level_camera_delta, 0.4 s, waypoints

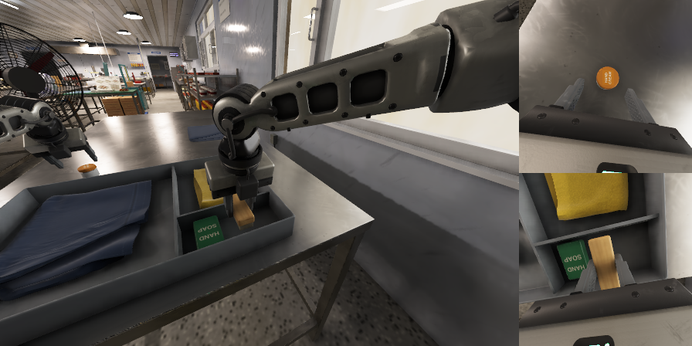R -43 250 284, -9 98 19, 91 0 42, 33. L -596 249 510, -31 83 47, 82 -1 57, 75. Base. Head 10 30. Camera 326, 0 50 87, 100 0 0

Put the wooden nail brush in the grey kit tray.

R501511500500500500495
